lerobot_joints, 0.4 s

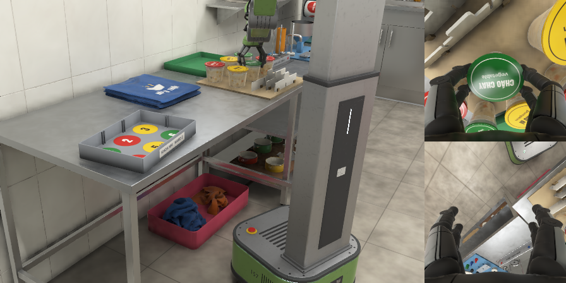R joints 55 -27 96 50 105 165 -17, 296 -510 210, 0 0 -100, 40 91 0, 126, tips 18 -74 147, 18 74 147, -18 74 147, -18 -74 147. L joints -38 28 23 53 133 130 65, 503 -135 83, 0 0 -100, 28 96 0, 76, tips 19 48 147, 18 -44 147, -18 -44 147, -18 45 146. Torso joints 741. Base. Camera -1074 1273 610, 73 -55 -40, -59 -81 2
{"right_j1.pos": 55.4, "right_j2.pos": -27.5, "right_j3.pos": 95.5, "right_j4.pos": 50.4, "right_j5.pos": 104.7, "right_j6.pos": 165.0, "right_j7.pos": -16.9, "right_grip.pos": 100, "right_thumb_x.pos": 18.4, "right_thumb_y.pos": -73.8, "right_thumb_z.pos": 146.7, "right_index_x.pos": 18.4, "right_index_y.pos": 73.7, "right_index_z.pos": 146.7, "right_middle_x.pos": -18.4, "right_middle_y.pos": 73.7, "right_middle_z.pos": 146.7, "right_ring_x.pos": -18.4, "right_ring_y.pos": -73.7, "right_ring_z.pos": 146.7, "left_j1.pos": -38.2, "left_j2.pos": 27.7, "left_j3.pos": 22.8, "left_j4.pos": 52.9, "left_j5.pos": 133.0, "left_j6.pos": 129.9, "left_j7.pos": 65.1, "left_grip.pos": 60, "left_thumb_x.pos": 18.9, "left_thumb_y.pos": 47.9, "left_thumb_z.pos": 146.6, "left_index_x.pos": 18.4, "left_index_y.pos": -43.7, "left_index_z.pos": 146.5, "left_middle_x.pos": -18.4, "left_middle_y.pos": -43.6, "left_middle_z.pos": 146.6, "left_ring_x.pos": -18.4, "left_ring_y.pos": 44.8, "left_ring_z.pos": 146.4, "t1.pos": 741.2, "forward.pos": 0.0, "left.pos": 0.0, "turn_left.pos": 0.0}

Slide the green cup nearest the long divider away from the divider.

{"right_j1.pos": 55.4, "right_j2.pos": -27.5, "right_j3.pos": 95.5, "right_j4.pos": 50.4, "right_j5.pos": 104.7, "right_j6.pos": 165.0, "right_j7.pos": -16.9, "right_grip.pos": 100, "right_thumb_x.pos": 18.4, "right_thumb_y.pos": -73.8, "right_thumb_z.pos": 146.7, "right_index_x.pos": 18.4, "right_index_y.pos": 73.6, "right_index_z.pos": 146.7, "right_middle_x.pos": -18.4, "right_middle_y.pos": 73.6, "right_middle_z.pos": 146.7, "right_ring_x.pos": -18.4, "right_ring_y.pos": -73.6, "right_ring_z.pos": 146.7, "left_j1.pos": -38.2, "left_j2.pos": 27.8, "left_j3.pos": 22.8, "left_j4.pos": 52.8, "left_j5.pos": 133.0, "left_j6.pos": 130.0, "left_j7.pos": 65.1, "left_grip.pos": 78, "left_thumb_x.pos": 18.9, "left_thumb_y.pos": 60.8, "left_thumb_z.pos": 146.5, "left_index_x.pos": 18.4, "left_index_y.pos": -58.0, "left_index_z.pos": 146.6, "left_middle_x.pos": -18.4, "left_middle_y.pos": -57.0, "left_middle_z.pos": 146.7, "left_ring_x.pos": -18.4, "left_ring_y.pos": 59.3, "left_ring_z.pos": 146.4, "t1.pos": 741.1, "forward.pos": 0.0, "left.pos": 0.0, "turn_left.pos": 0.0}
